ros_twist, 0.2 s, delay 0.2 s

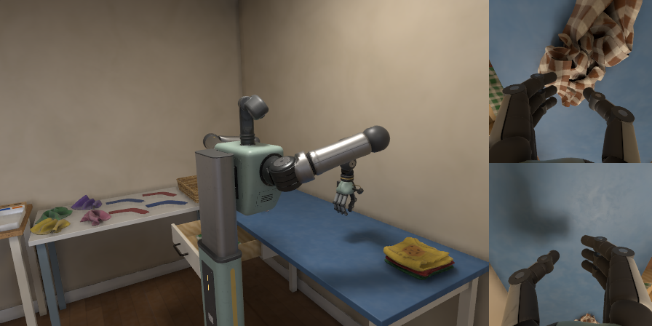R 497 -149 1002, 0 2 -100, -100 0 0, 35, tips 0 -27 145, 23 25 147, 0 26 147, -23 25 146. L 433 541 958, 0 0 -100, 98 -20 0, 41, tips 0 29 145, 23 -30 147, 0 -29 147, -23 -30 147. Base. Camera -656 -1152 1559, 50 84 -21, 85 -52 -5

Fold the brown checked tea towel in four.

right_twist: {linear: {x: 0.000, y: 0.000, z: 0.000}, angular: {x: 0.00, y: 0.00, z: 0.00}}
right_gripper: {position: 0.035}
right_thumb: {thumb_x: 0.000, thumb_y: 0.000, thumb_z: 0.000}
right_index: {index_x: 0.000, index_y: 0.000, index_z: 0.000}
right_middle: {middle_x: 0.000, middle_y: 0.000, middle_z: 0.000}
right_ring: {ring_x: 0.000, ring_y: 0.000, ring_z: 0.000}
left_twist: {linear: {x: -0.001, y: 0.010, z: -0.007}, angular: {x: 0.00, y: 0.00, z: 0.00}}
left_gripper: {position: 0.040}
left_thumb: {thumb_x: 0.000, thumb_y: 0.020, thumb_z: 0.005}
left_index: {index_x: 0.000, index_y: 0.000, index_z: 0.000}
left_middle: {middle_x: 0.000, middle_y: -0.007, middle_z: 0.002}
left_ring: {ring_x: 0.000, ring_y: -0.007, ring_z: 0.003}
cmd_vel: {linear: {x: 0.000, y: 0.000}, angular: {z: 0.00}}
